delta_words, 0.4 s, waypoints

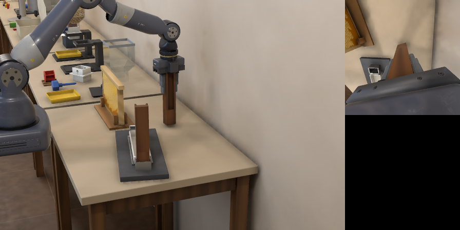R -17 631 1960, 0 100 0, 89 0 46, 40. Base. Camera 777, 0 35 94, 100 1 0

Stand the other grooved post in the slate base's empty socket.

R left 2 up 43 near 1 tipaway 0 close 40 B500500500
